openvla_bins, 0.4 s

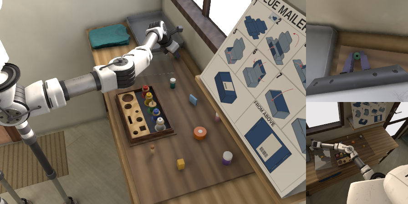R 116 -239 1410, 44 36 83, 61 56 -56, 19. Base. Camera 877, -3 -70 -71

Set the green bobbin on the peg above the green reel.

114 127 69 128 128 128 34 128 128 128
